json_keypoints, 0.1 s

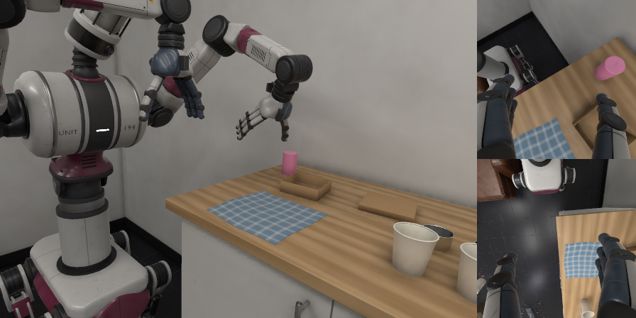R 455 75 234, 0 0 -100, 0 100 0, 126, tips 0 -75 145, 23 74 147, 0 74 147, -23 74 147. L 510 374 163, -53 22 -82, 56 82 -13, 126, tips 0 76 145, 23 -74 147, 0 -74 147, -23 -74 147. Camera 1054 -347 315, -64 72 -25, 74 67 5
{"right": {"points": [454.8, 74.6, 354.4, 454.8, 1.7, 234.3, 455.1, 147.8, 234.5], "thumb": [0.0, -75.3, 145.1], "index": [23.0, 73.6, 146.7], "middle": [0.0, 73.6, 146.7], "ring": [-23.0, 73.6, 146.7]}, "left": {"points": [572.9, 347.1, 261.7, 550.1, 434.0, 153.7, 468.9, 314.1, 173.2], "thumb": [0.0, 75.7, 144.9], "index": [23.0, -74.1, 146.5], "middle": [0.0, -74.1, 146.5], "ring": [-23.0, -74.1, 146.5]}}

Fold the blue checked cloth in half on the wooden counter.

{"right": {"points": [454.4, 74.9, 354.3, 454.4, 1.9, 234.3, 454.6, 148.0, 234.3]}, "left": {"points": [590.2, 325.7, 271.2, 600.9, 392.6, 148.1, 485.2, 309.0, 179.3]}}
